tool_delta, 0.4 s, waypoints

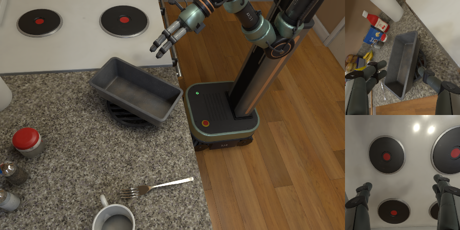R -214 497 1034, 0 100 0, 17 0 -99, 126, tips 0 -75 146, 12 74 147, -12 74 147. L 19 488 517, -65 63 -43, 18 68 71, 66, tips 0 42 145, 12 -41 147, -12 -41 147. Camera 1558, 9 84 53, 99 -11 0

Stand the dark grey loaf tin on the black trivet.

R500500500500500500500 L501492458500500500501t500500500i500500499m500500500
